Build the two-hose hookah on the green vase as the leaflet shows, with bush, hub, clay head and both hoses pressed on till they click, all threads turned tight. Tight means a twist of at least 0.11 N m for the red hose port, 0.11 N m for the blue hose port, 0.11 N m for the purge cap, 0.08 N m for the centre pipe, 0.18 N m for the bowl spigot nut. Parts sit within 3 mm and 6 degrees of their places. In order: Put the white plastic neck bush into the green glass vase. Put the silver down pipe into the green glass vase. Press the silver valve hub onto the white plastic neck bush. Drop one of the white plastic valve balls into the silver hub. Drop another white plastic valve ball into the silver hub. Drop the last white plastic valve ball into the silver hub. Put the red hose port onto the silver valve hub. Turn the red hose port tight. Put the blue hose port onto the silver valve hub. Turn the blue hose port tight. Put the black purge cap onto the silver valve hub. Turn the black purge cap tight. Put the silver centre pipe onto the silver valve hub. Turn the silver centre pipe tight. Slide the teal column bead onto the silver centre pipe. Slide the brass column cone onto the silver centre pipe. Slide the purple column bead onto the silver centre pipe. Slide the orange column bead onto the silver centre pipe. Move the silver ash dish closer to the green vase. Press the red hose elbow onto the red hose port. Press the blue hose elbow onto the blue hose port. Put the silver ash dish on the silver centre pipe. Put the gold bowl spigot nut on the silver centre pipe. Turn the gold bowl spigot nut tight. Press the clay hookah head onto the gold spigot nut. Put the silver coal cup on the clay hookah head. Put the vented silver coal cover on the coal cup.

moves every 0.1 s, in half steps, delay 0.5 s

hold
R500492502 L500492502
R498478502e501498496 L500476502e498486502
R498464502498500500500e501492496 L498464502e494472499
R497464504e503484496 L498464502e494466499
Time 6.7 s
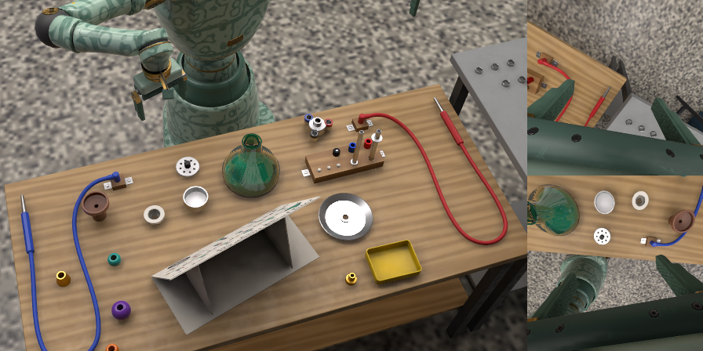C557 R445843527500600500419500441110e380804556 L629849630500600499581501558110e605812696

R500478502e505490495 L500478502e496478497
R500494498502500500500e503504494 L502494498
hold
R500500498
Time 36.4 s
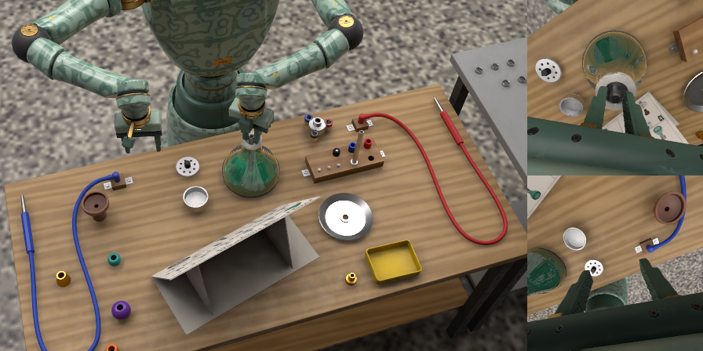C557 R432867511501600500400501490068e368807546 L500881531500600500591500459024e561818571

L587538572
L587546574
L585550574
L585552574
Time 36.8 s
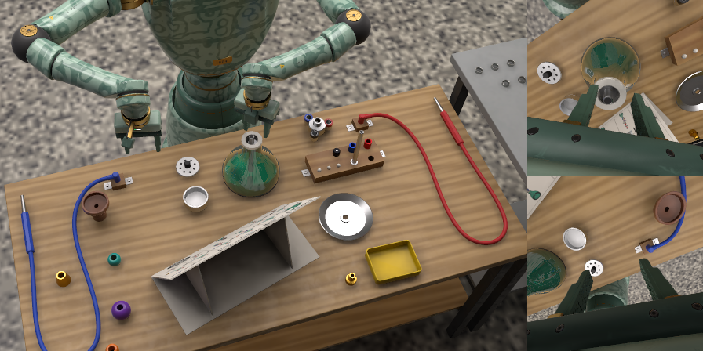C557 R432867511501600500400501490068e368807546 L508877537500600499591500459048e570815575

L585558574
L581562571502500500500
L572562564
L561560551
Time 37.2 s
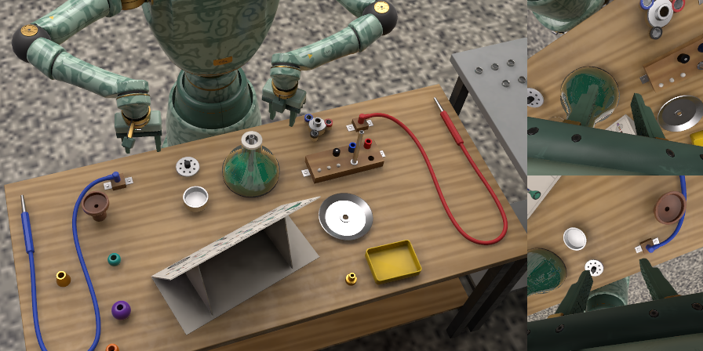C557 R432867511501600500400501490068e368807546 L527886553500600499591500459048e589821590

L543552535
L522540519
L507524509
hold
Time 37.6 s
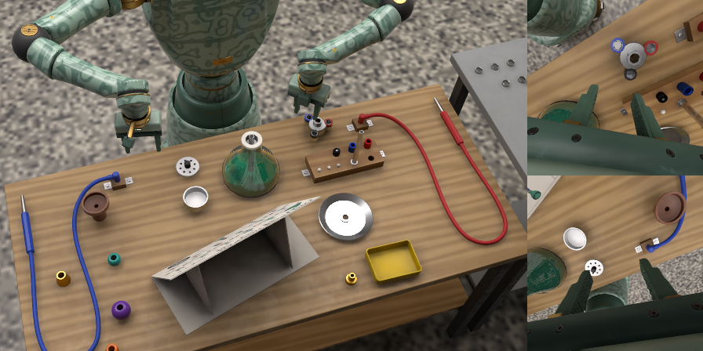C557 R432867511501600500400501490068e368807546 L545899568500600500591500459048e601828610

L500500500
hold
hold
hold
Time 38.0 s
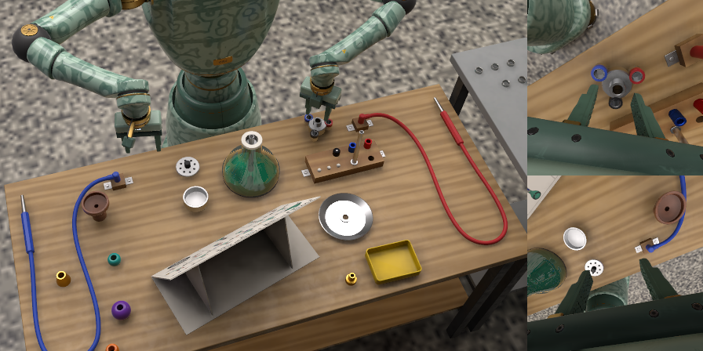C557 R432867511501600500400501490068e368807546 L551909573500600500591500459048e604832618

hold
L498498500
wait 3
L502510498
L505522495
L503528496
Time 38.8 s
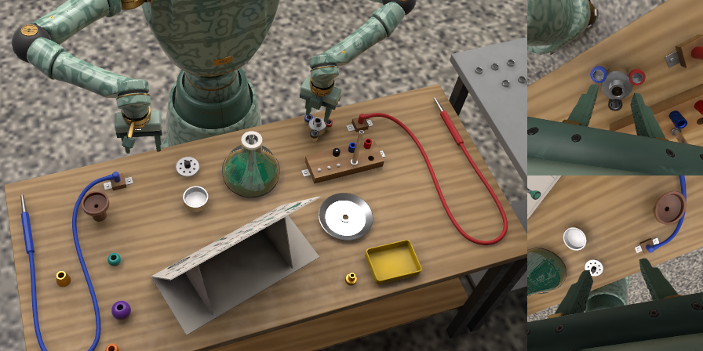C557 R432867511501600500400501490068e368807546 L551909573500600500591500459048e603832618

L502528500
L502520502
L500512500
hold
L500500500500502500460
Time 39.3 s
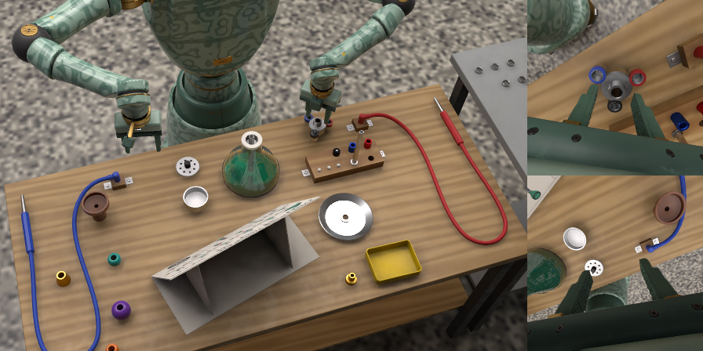C557 R432867511501600500400501490068e368807546 L551912572500600500591500459048e603834617

L500498500500502500460
L500498500500500500460
L500498502500500500490
L500496500500500500490
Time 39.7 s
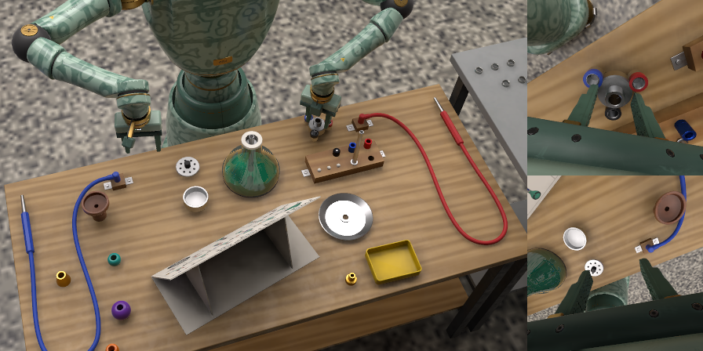C557 R432867511501600500400501490068e368807546 L551916572500600500591500459048e602836617

L498486500500498500490
L496468497500496500500
L484444486500492500500
L471424473498486500500
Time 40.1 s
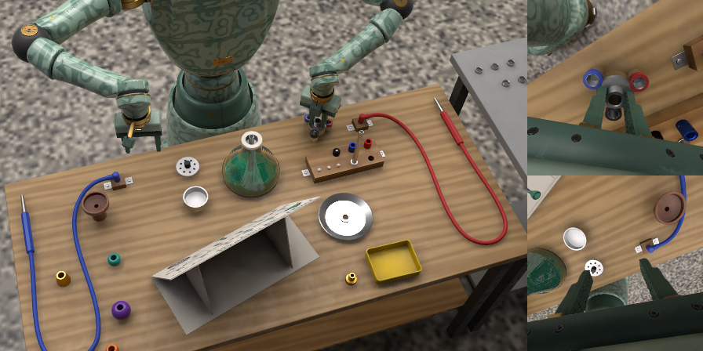C557 R432867511501600500400501490068e368807546 L551916572500600500591500458025e602836617

L455410459498482500500
L443404448500482500500
L437406441500482500500
L432410438500482500500
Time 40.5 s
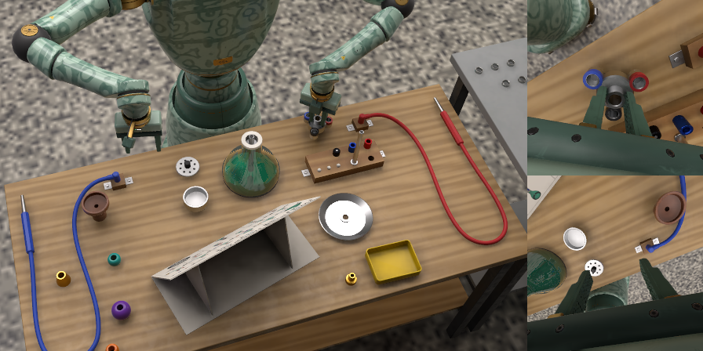C557 R432867511501600500400501490068e368807546 L550910570500600500592500461025e602833615

L432412436498480500500
L432414436498480500500
L428416436498482500500
L428418434498482500500
